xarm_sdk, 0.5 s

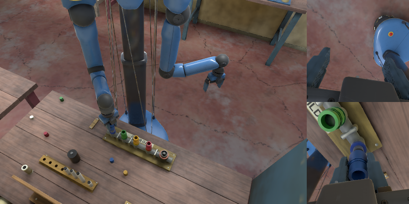R 354 -137 123, 0 0 -100, 63 -78 0, 32. L 106 500 142, 0 0 -100, 26 -97 0, 94. Base. Camera 981 23 1135, -61 7 -79, 7 100 3
right.set_servo_cartesian([354.4, -137.5, 122.7, -179.9, -0.2, 38.8])
right.set_gripper_position(292)
left.set_servo_cartesian([105.5, 500.0, 142.0, -179.9, -0.2, 15.1])
left.set_gripper_position(850)
base.move(0.0, 0.0, 0.0)

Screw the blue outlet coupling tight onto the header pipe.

right.set_servo_cartesian([355.1, -137.9, 99.0, -179.9, -0.2, 38.8])
right.set_gripper_position(0)
left.set_servo_cartesian([105.4, 499.9, 142.0, -179.9, -0.2, 15.1])
base.move(0.0, 0.1, 0.0)
